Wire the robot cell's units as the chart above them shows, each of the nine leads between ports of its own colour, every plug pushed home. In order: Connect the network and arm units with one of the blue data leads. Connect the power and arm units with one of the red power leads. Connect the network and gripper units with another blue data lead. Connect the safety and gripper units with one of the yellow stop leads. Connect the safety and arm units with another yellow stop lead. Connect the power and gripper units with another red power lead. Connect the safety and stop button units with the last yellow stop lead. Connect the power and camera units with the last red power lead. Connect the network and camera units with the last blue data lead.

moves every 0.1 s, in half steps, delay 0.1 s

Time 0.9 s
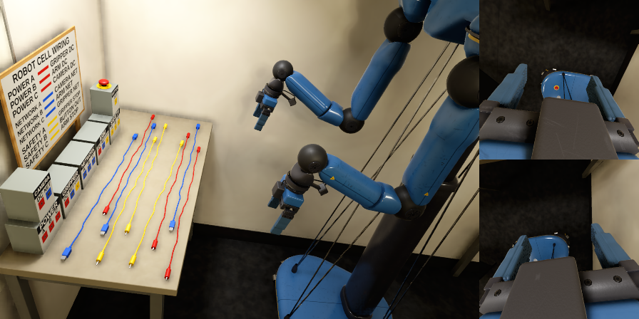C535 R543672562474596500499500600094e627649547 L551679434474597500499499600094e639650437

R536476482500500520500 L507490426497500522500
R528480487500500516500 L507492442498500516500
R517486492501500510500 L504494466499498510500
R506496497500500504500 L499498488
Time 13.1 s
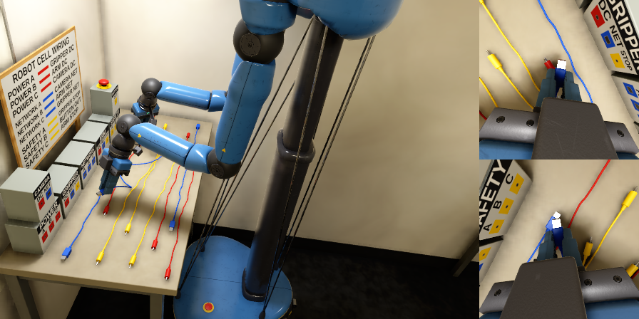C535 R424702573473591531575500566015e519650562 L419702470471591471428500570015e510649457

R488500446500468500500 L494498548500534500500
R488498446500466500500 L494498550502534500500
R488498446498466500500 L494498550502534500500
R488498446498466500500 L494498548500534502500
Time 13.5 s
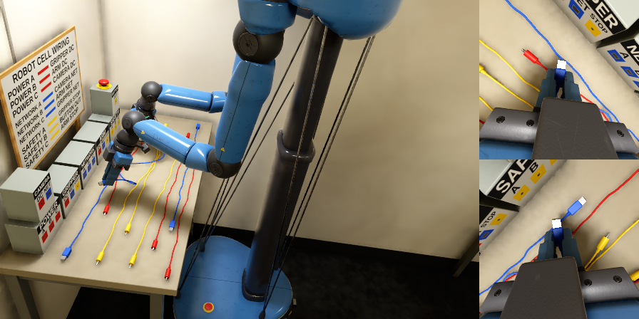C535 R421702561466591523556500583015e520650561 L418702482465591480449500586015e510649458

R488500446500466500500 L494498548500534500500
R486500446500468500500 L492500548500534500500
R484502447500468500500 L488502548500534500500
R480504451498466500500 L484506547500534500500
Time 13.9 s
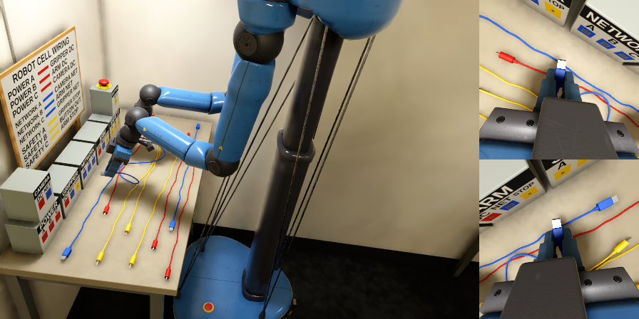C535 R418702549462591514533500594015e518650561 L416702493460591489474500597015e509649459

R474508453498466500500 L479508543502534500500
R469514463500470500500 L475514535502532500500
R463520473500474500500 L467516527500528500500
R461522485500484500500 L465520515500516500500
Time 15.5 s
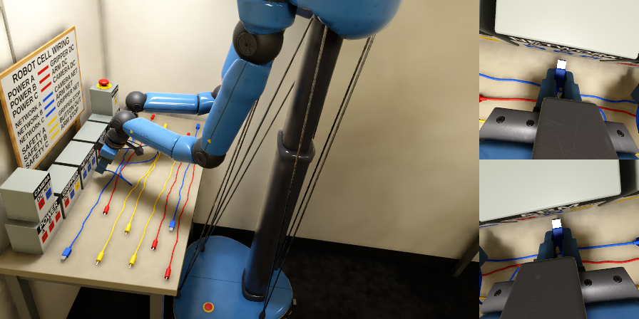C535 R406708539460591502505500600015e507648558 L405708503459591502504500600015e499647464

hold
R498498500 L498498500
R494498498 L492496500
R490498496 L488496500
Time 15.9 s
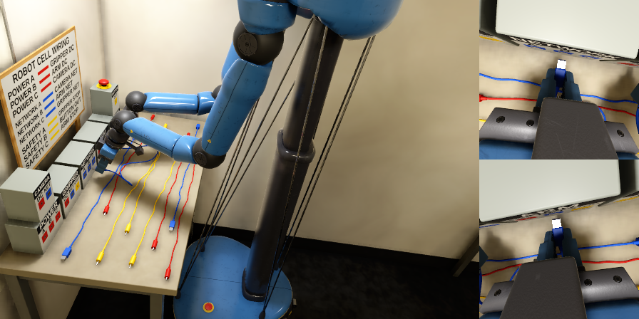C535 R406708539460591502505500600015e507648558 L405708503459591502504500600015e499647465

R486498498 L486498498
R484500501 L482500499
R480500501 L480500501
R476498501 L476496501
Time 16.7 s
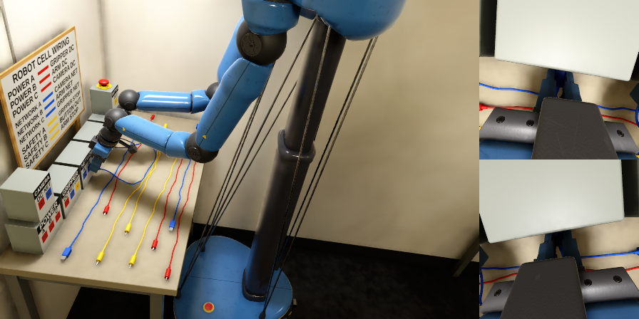C535 R401708539461592502505500600015e500647556 L399708503462592502504500600015e493645467

hold
R486500500 L488496500
R498500500 L500498500
R504500500 L506496500
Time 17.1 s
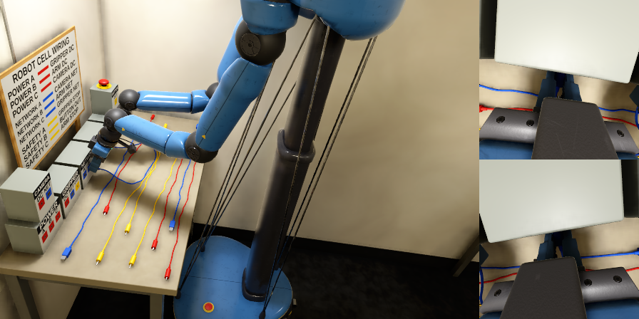C535 R401708539461592501504501600015e500647556 L399708503461592502504500600015e492645467

L506496500
hold
hold
L504498500 B500500500
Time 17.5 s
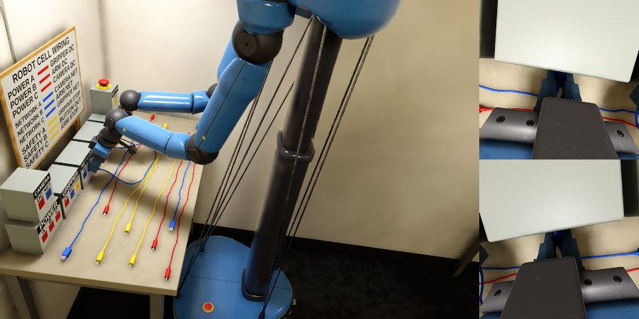C535 R401708539460592501504501600015e502647557 L399708503459591502504500600015e494646466

R502498500
hold
hold
L502498500
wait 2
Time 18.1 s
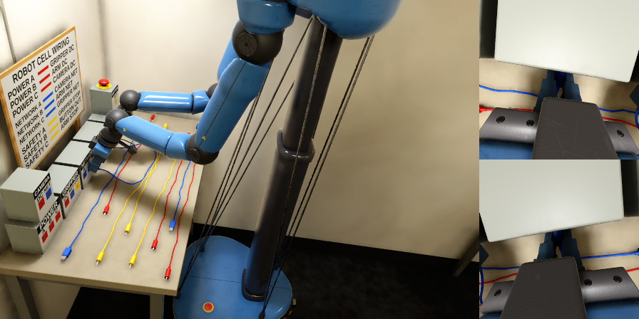C535 R401708539460592501505501600015e502647557 L399708503459591502504500600015e494646466

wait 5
R502498500500500500510 L502498500500500500510
R502498500500500500508 L502498500500500500508
hold
hold
hold
L500500500
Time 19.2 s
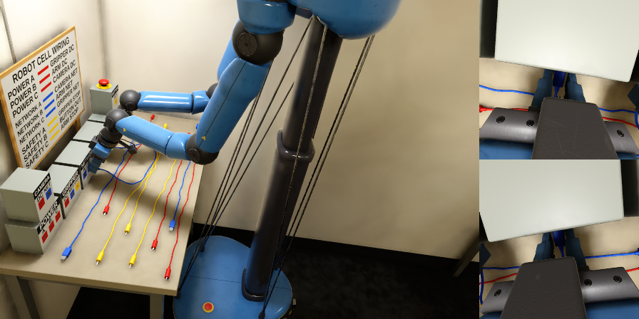C535 R401708539460592501504501600023e502647557 L399708503459591502504500600023e494646466

R500498500 L500498500
R508480500500502502500 L510480500500498500500
R522458499500504500500 L522460497500494500500
R538450501500516500500 L526458497500482500500
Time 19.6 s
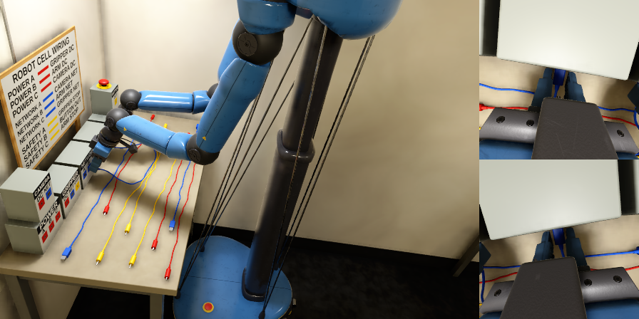C535 R401706539459591502505501600023e503647557 L400706503459591501504500600023e495646466

R548452504500528500500 L526466495500472500500
R551464522502534500500 L528472495500466500500
R545476540502534500500 L530476495500464500500
R534488559500536500500 L530482489500466500500
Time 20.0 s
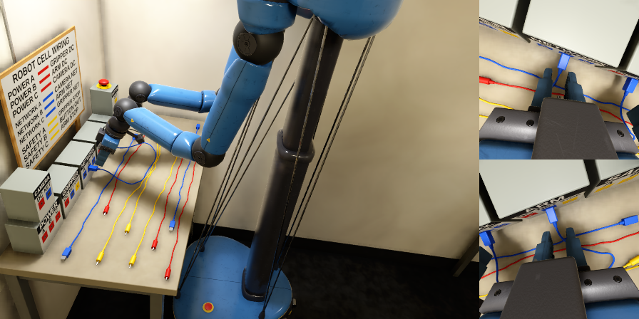C535 R411696541460591509523500597023e511649558 L406698502460591494484500599023e499647465

R523496571500536500500 L529486481500466500500
R515502576500534498500 L525492473500464500500
R511504578500536498500 L521498467500464498500
R511506576500536500500 L517500463500466498500
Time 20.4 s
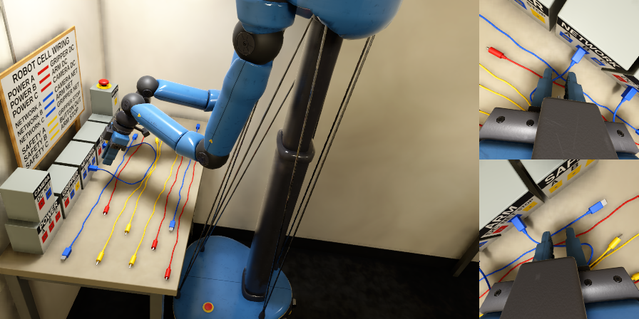C535 R417694556464591519548501588023e516649560 L412695498462591483458499591023e502648465

R511506576500534500500 L515502461500466500500
R513506576502534500500 L513504462500466500500
R513504576502536500500 L513506460500464500500
R513504576500536500500 L511508460498464500500
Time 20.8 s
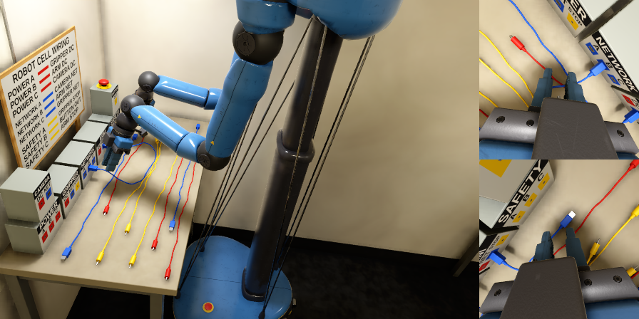C535 R419696573471592528570501571023e516649561 L416695490469591475436499577023e503648464

R511506576500536500500 L509508462498466498500
R511506574502534500500 L509508462500466498500
R511504574502534500500 L509510462500466500500
R513504574500536500500 L509512464500466500500
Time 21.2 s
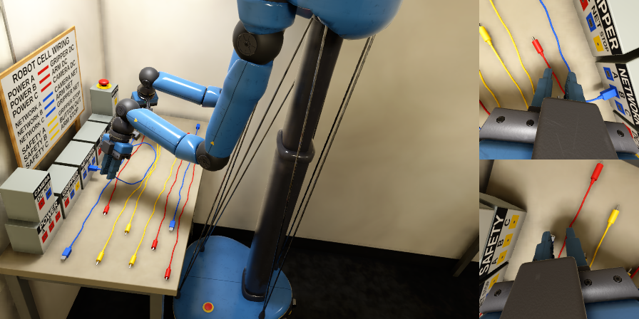C535 R422697588479592534585501552023e514649563 L418697482476591467419500559023e502648463

R513506574500536500500 L509514464500464500500
R513508574502534500500 L509518466500464500500
R513512572502534498500 L507520470500466500500
R510520564500534500500 L505524476500468500500
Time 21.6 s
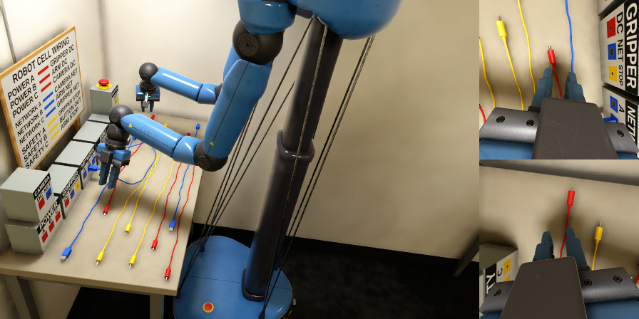C535 R425699606490592539597501524023e509649565 L420701473487592462405500531023e500648462

R508530554500530500500 L503526482500470500500
R505534538500524500500 L504524488500474500500
R503530520502518500500 L502518492500482500500
R504518506502510500500 L502508496500490500500
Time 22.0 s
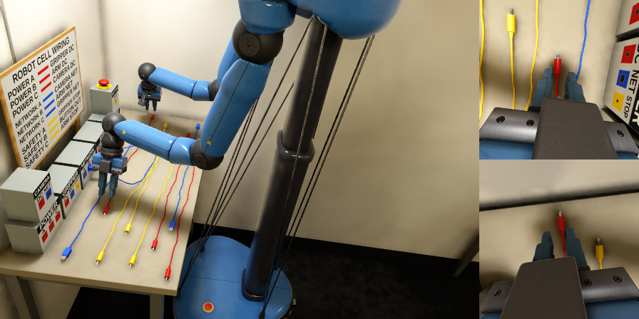C535 R426705619499592540600500501023e502647569 L421706468497592460400500509023e497647462

L502502498
R500498500
hold
hold
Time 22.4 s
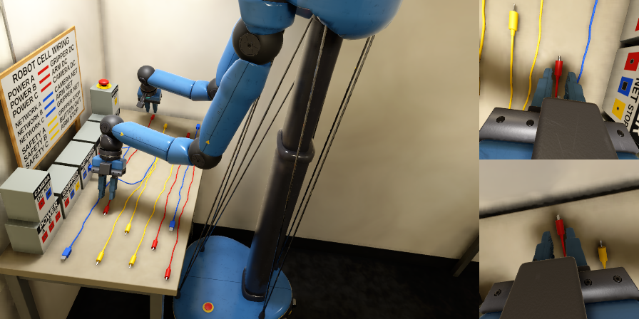C535 R427708619501591541600500496023e501647569 L421707468498592460400500504023e496647463

hold
hold
L500498500
hold
hold
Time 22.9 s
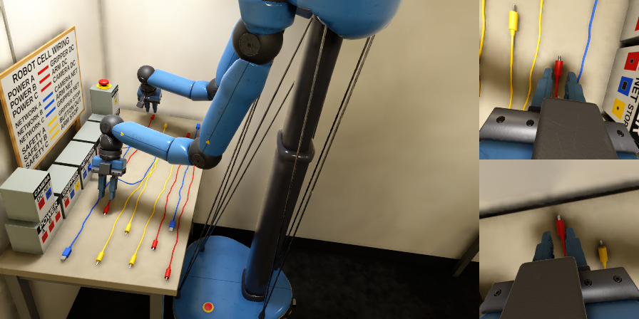C535 R427708620501591541600500497023e501647569 L421707468498592460400500504023e496647463

hold
R502518504500502500500 L500516494500494500500
R502536508 L500534488500486500500
R502540510500502500500 L500540488498486500500
R502538508 L498538492498492502500
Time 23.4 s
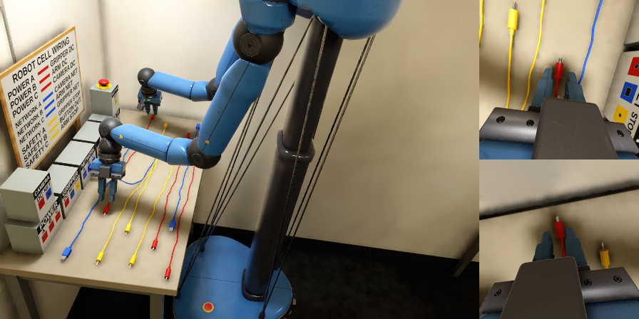C535 R427712620502591541600500496023e501647570 L421711466501592460400500499023e495646463

R502530506 L500532496500496502500
R500520504 L502524498
R500510502 L502512500
hold
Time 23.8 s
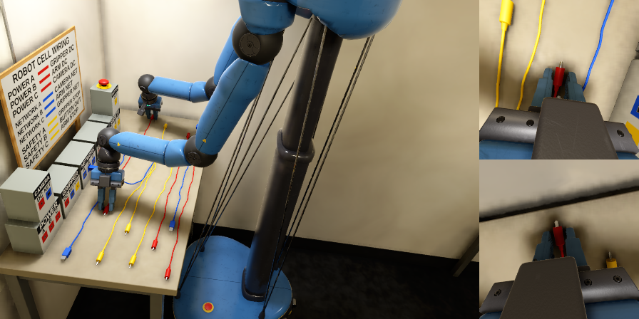C535 R427719622502591541600500495023e499646571 L421719465502591459400499495023e493646463

R500502500500500500477 L500502500500500500477
hold
hold
hold
hold
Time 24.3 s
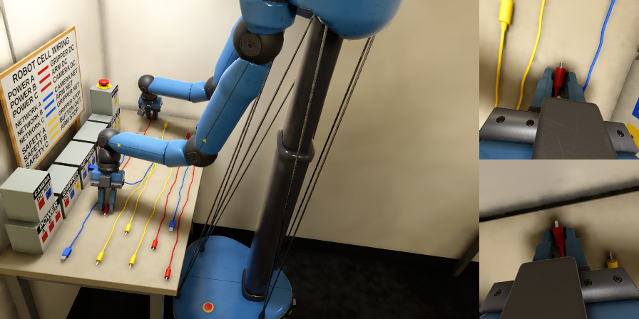C535 R427719622502591541600500495023e499646571 L421719465502591459400500495018e493646463

hold
hold
hold
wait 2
R496480496500498500500 L496480504500504500500
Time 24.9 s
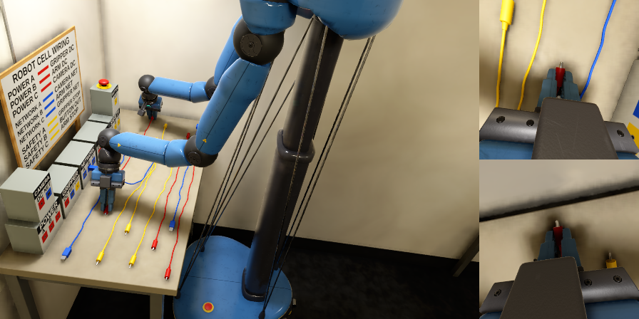C535 R428719622502591541600500495012e499646571 L421719465502591459400500495012e493646463

R494456490500494500500 L494458508500510500500
R493444478500484500500 L494454506500518500500
R495442466500474500500 L496460500500528500500
R492450452500468500500 L494464494500534500500
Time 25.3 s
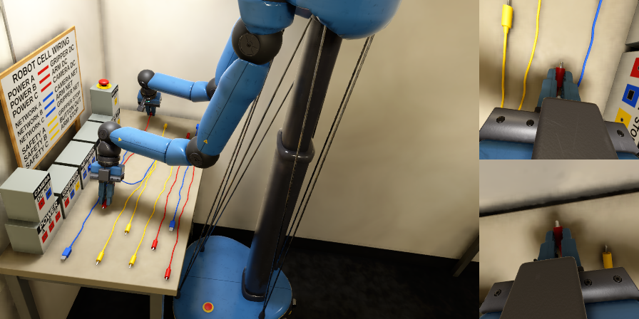C535 R426711619499591540600500501012e502647569 L420712467498591459400499503012e495646463

R492464438500466498500 L494468486500534500500
R490480430500466498500 L491474478498534500500
R487492428500466500500 L491480472498536500500
R489498426498466500500 L491484470500536500500
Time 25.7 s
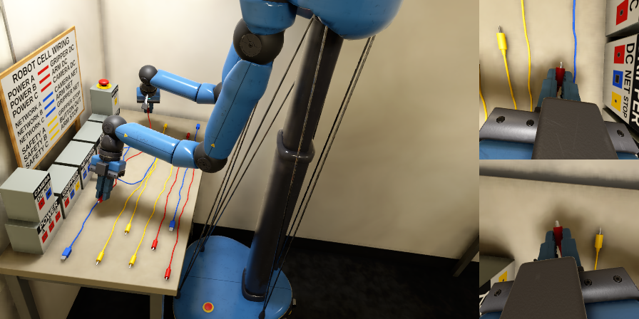C535 R425703609491591540597500523012e508649565 L419705464489591461403499525012e501648460

R489498426498466500500 L491490468500534500500
R491498426500466500500 L493494466500534500500
R491498424500466502500 L493494466500536500500
R491498424498466502500 L493496466498536500500
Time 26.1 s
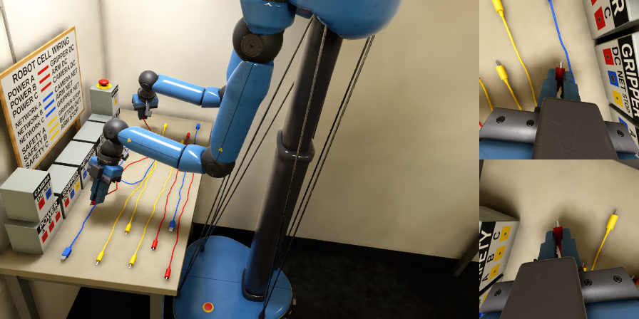C535 R422702590480591535586499551012e514649563 L416702457478591466416500554012e507649457

R491500424498466500500 L493498466498534502500
R491500426500466500500 L493500466500534500500
R491500426500466500500 L493498468500534500500
R491498424498466500500 L495498468500534500500
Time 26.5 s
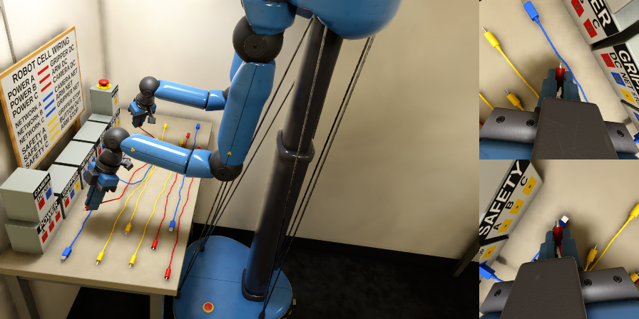C535 R420702573471591529570500572012e517650561 L415702449469591473434500575012e512649455

R491498424498468500500 L495498466500536500500
R491498424500468500500 L493498466498536500500
R491498422500466500500 L491500468498534502500
R491498422498466500500 L489502468500534500500
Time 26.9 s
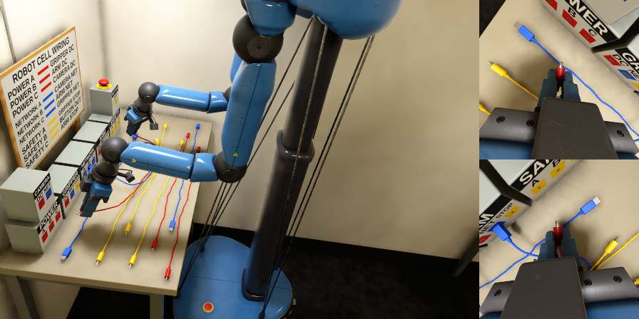C535 R418701556464591520549500587012e517650561 L413701442463591482456500590012e515650454

R491500424498466500500 L489504468500536500500
R487502426500466500500 L485506473500536500500
R481506429500466500500 L481508475500534500500
R468514441498468500500 L475512481498534500500
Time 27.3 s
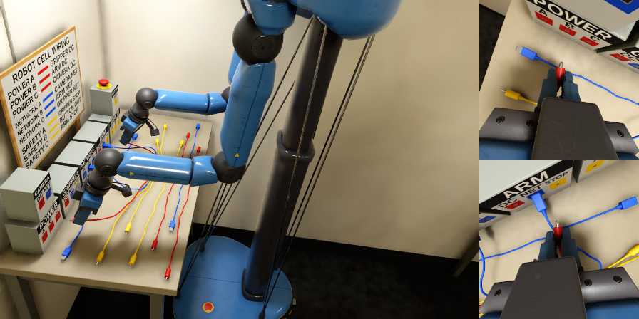C535 R416701541461591511528500596012e514649559 L411702436460591492479500598012e513649453

R458524457498472500500 L472516487498530500500
R457524477500484500500 L464520493500518500500
R464522493 L464522499
R480512501 L478512501500502500500
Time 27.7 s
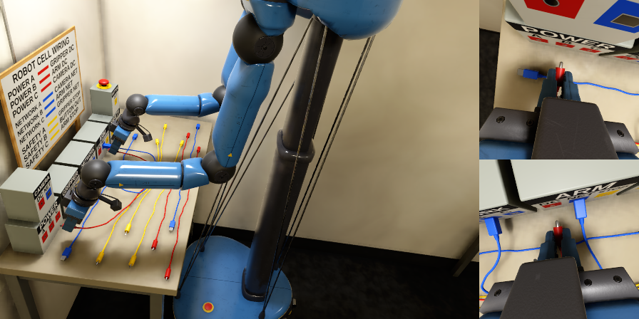C535 R408706529459591502505500600012e506648556 L404706432459591501503500600012e505649451

R494502502
hold
hold
hold
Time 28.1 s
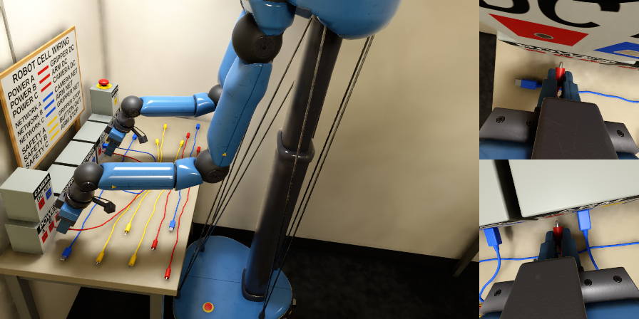C535 R405708529459591502505500600012e503647555 L401708432459591502504500600012e502648450

hold
R496502500 L494502502
R492502498 L490504502
R488500498 L486502502
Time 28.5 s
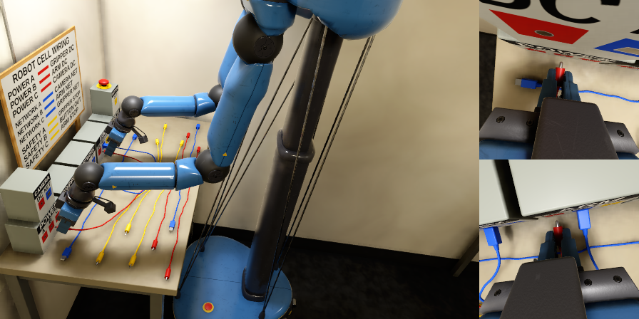C535 R405708529459591502505500600012e503647555 L401708432459591502504500600012e502648450

R486498500 L484498501
R484498501 L484498501
R480500501 L482502501
R474500501 L474500501
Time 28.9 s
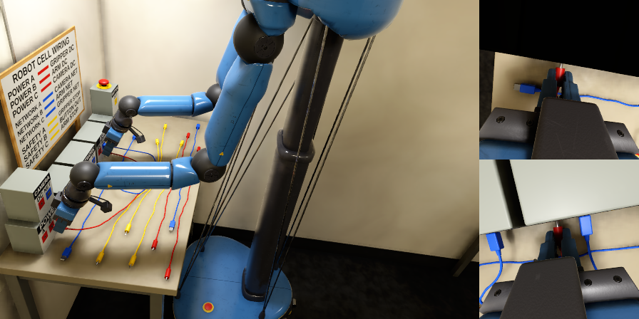C535 R402708529460592502505500600012e501647554 L398708432459591502504500600012e499647450

R468500501 L468500501
R470500501 L470502501
L472502501
R480500501
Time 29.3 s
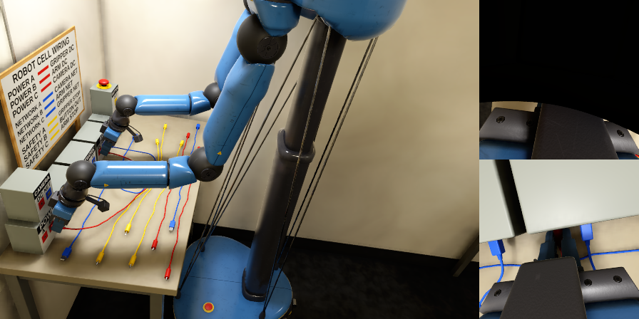C535 R401708529461592502505500600012e497646553 L397708432460592502504500600012e496647449

R482500501 L482502501
R492500500 L492502500
R502500500 L502502500
R504500500500500502500 L504502500
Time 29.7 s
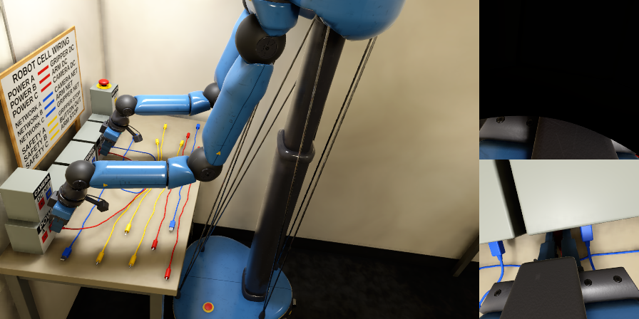C535 R400708529460592502505500600012e498646554 L396708432460592502504500600012e497647449

hold
hold
R502500502500500500512 L500500502500500500512
hold
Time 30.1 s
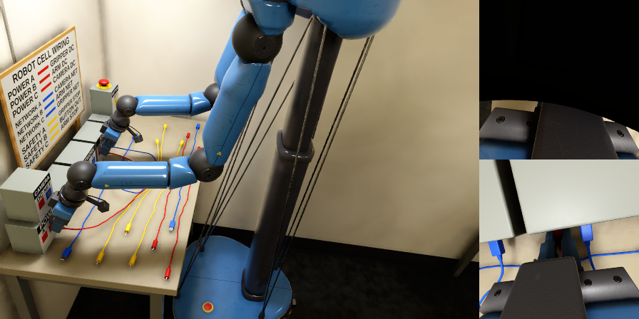C535 R400708529459591502505500600012e499646554 L396708432459591502504500600012e498647449

hold
hold
hold
hold
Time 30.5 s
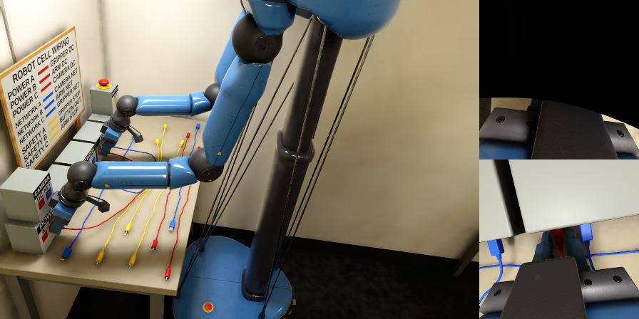C535 R401708529460591502505500600024e500647554 L397708432459591502504500600024e498647450

R502496498 L502496498
R508478498500502500500 L508482498500498500500
R518460499500508500500 L514466500500492500500
R526458501500518500500 L516466497500482500500
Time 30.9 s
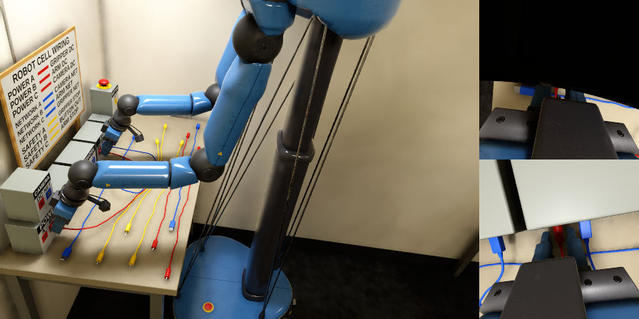C535 R402706529460591502505500600024e501647554 L397706432459591501504500600024e499648450

R530464503500528500500 L516476497500474500500
R532470505500534500500 L514484498500468500500
R534476509500536500500 L512486496500466500500
R531482521500536500500 L514488496500466500500
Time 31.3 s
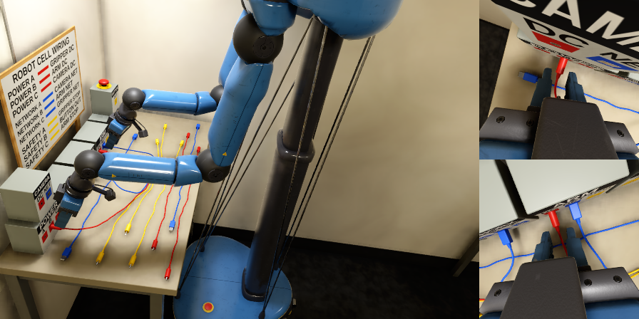C535 R408697529460591510525501597024e505648555 L401700432459591494485500599024e503648451

R525488533500536500500 L516488495500466500500
R517494541500536498500 L518486495500466498500
R512500548502536498500 L518488497500468498500
R508504550502534500500 L518492495500468500500
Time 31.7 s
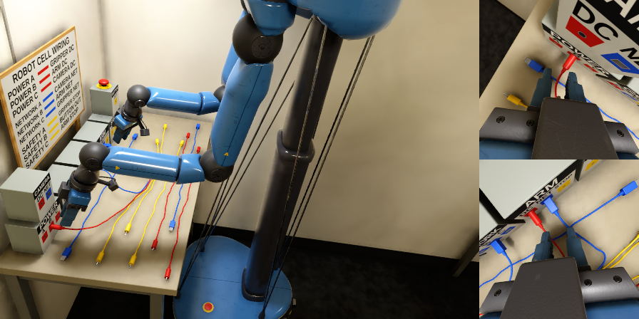C535 R414695536465592520551501586024e508648556 L404698431463591483459500591024e505649452

R504504548500534500500 L518494491500466500500
R502504546500536500500 L516502489500466500500
R502506546500536500500 L512510486500466500500
R502506548500536500500 L506514486500466498500
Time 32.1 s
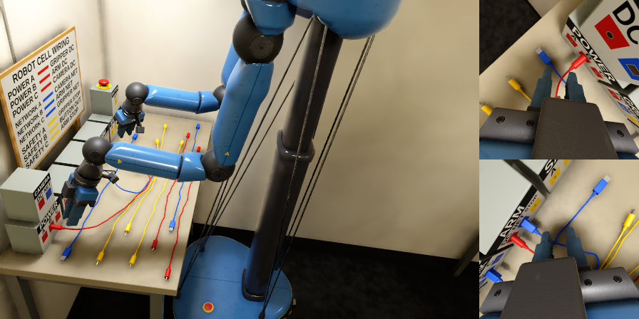C535 R415696547472592529572500569024e507648556 L408697429468591474437500578024e506649453

R504506548502534500500 L500516488500468500500
R504506546502534500500 L498516488500468500500
R504508546500536500500 L498516488500466500500
R502510544500536500500 L498514490500466500500
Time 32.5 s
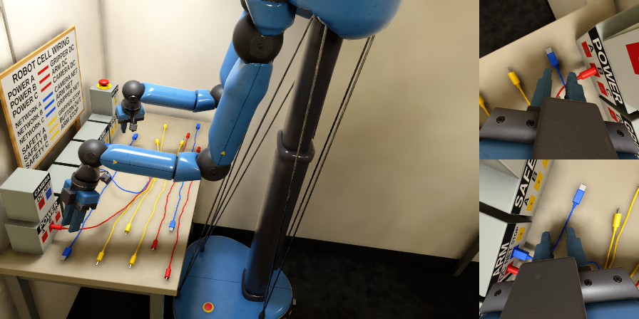C535 R416697557481591536588500547024e504648557 L409700426476591467419500559024e502648453

R502512544500534500500 L496514490500466500500
R503514542500534500500 L496516490500466500500
R503518540500536500500 L496516490500468500500
R503524534500534500500 L498514492500470500500
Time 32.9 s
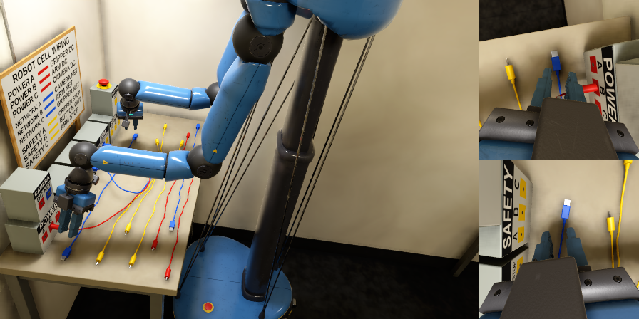C535 R416700567491592539598500521024e500647558 L408704423486591462406500535024e496647452

R505528526500530498500 L498512492500470500500
R505526516500524500500 L498510494500476500500
R502520508502518500500 L498508496500482500500
R502510502502510500500 L500504498
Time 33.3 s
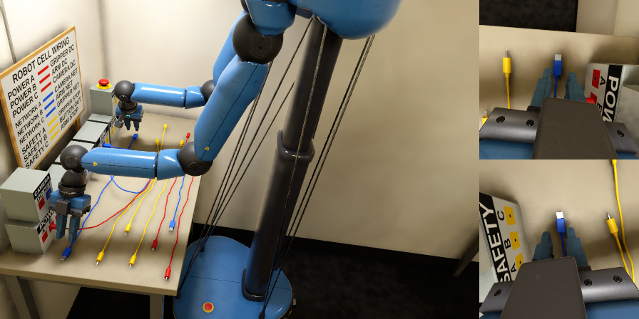C535 R417706573501592540600500498024e496646559 L407707422494591460401500514024e490645452

hold
hold
hold
R500518504498500500500 L500518496500494500500
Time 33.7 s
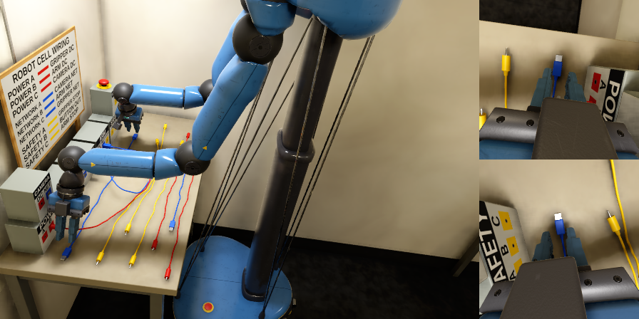C535 R417707573503591541600500493024e494645559 L407708422496591459401500510024e489645452

R500536510 L500536494500490500500
R500540510500502500500 L498540494500492500500
R502538510 L500536494502494500500
R502530508 L500528494
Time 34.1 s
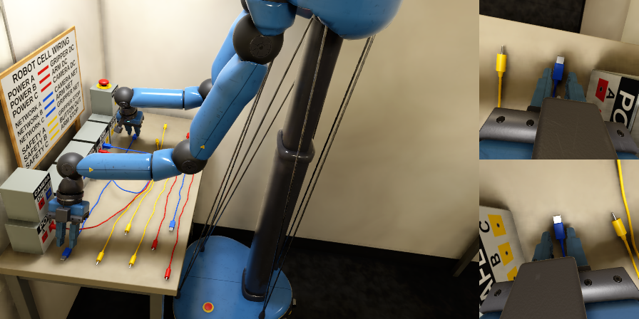C535 R417714575503591540600500493024e493645559 L407714421498591459400500505024e486644451

R502522506 L500520496500500500500
L502510500
R500502500
R500502500 L500502500
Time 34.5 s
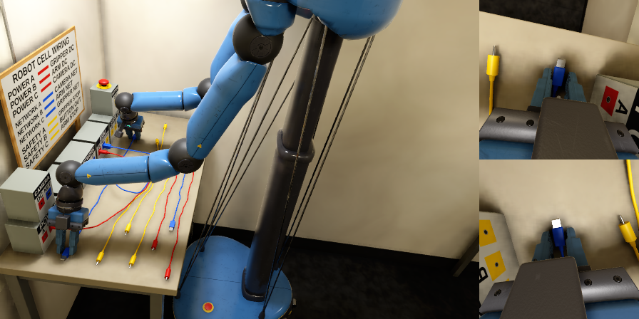C535 R418719576503591540600500492024e493645559 L407719420499592460400500503024e484643451

R500502500500500500476 L500502500500500500476
hold
hold
hold
hold
